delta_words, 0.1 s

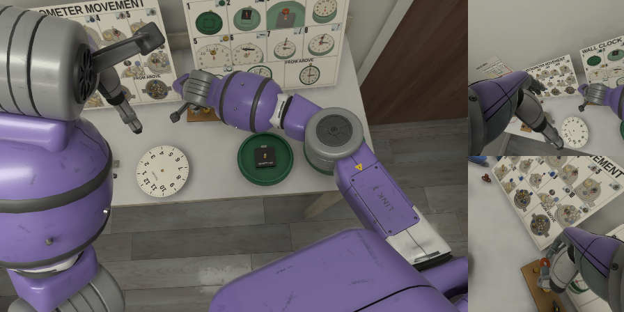R -183 718 408, 0 100 0, -58 1 81, 9, tips 17 30 107, 18 62 108, 6 44 64, -10 42 56. L -195 339 213, 0 100 0, 56 0 -83, 96, tips 15 12 123, 21 -106 124, 4 -106 125, -13 -107 122. Base. Camera 777, -7 94 32, 100 8 0

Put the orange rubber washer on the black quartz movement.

R right 3 up 36 near 24 tipaway 0 close 9t500503498i501494497m500500500r500500500 L right 0 B500500500
